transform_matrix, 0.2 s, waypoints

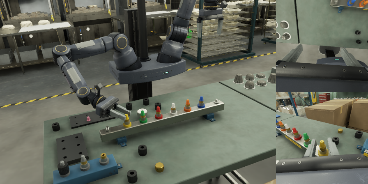R 580 -331 936, 75 62 -24, 64 -77 0, 32. L 395 206 1186, 0 0 -100, 0 -100 0, 110. Base. Camera 1429 -552 1437, -86 29 -41, 34 94 -7
right matrix: 0.187 0.639 0.746 0.580 0.153 -0.769 0.621 -0.331 0.970 -0.002 -0.242 0.936; gripper: 0.032
left matrix: 1.000 0.000 -0.002 0.395 0.000 -1.000 0.001 0.206 -0.002 -0.001 -1.000 1.186; gripper: 0.110
base: 0.000 0.000 0.000

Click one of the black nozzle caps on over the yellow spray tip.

right matrix: 0.187 0.639 0.746 0.569 0.155 -0.769 0.620 -0.340 0.970 -0.001 -0.243 0.946
left matrix: 1.000 0.000 -0.002 0.395 0.000 -1.000 0.000 0.206 -0.002 0.000 -1.000 1.186
